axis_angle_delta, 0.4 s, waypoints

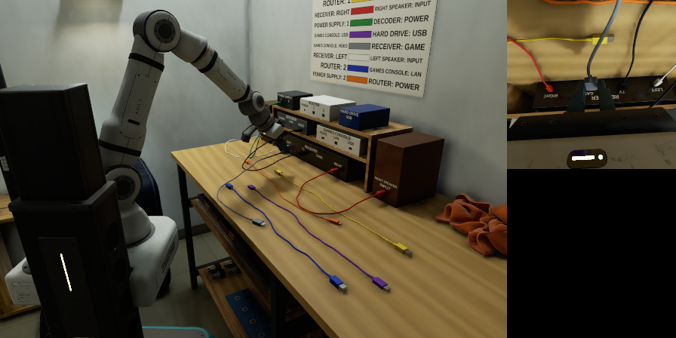R 442 -456 104, 33 -49 -81, 83 55 1, 19. Base. Camera -763 -423 491, 93 6 -36, 5 -100 -3

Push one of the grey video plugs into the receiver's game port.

position: 2.9 -6.9 -4.5; rotation: -0.01 0.14 -0.99 1.0; gripper: 0.0
base: 0.0 0.0 0.0
